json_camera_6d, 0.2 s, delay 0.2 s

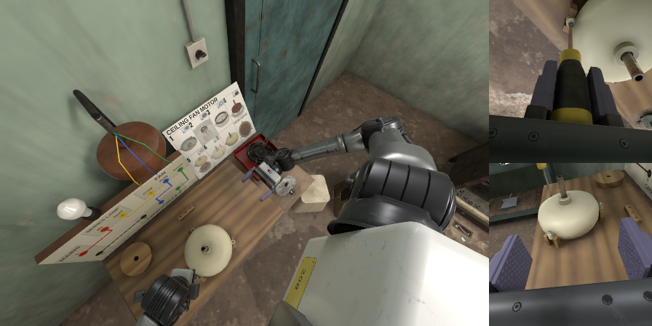R 35 99 700, -73 65 -21, -68 -66 32, 92. L -171 371 551, 0 44 90, 7 -90 44, 29. Base. Camera 1675, 0 -44 -90
{"right": {"position": [0.035, 0.099, 0.700], "rotation": [-0.067, -0.379, -0.923, -0.680, -0.660, 0.320], "gripper": 0.092}, "left": {"position": [-0.171, 0.371, 0.551], "rotation": [-0.997, -0.063, 0.033, 0.071, -0.897, 0.436], "gripper": 0.029}, "base": [0.000, 0.000, 0.000]}

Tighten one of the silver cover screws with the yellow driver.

{"right": {"position": [0.035, 0.099, 0.700], "rotation": [-0.067, -0.379, -0.923, -0.680, -0.660, 0.320], "gripper": 0.092}, "left": {"position": [-0.171, 0.372, 0.555], "rotation": [-0.985, -0.155, 0.076, 0.172, -0.886, 0.430], "gripper": 0.000}, "base": [0.000, 0.000, 0.000]}
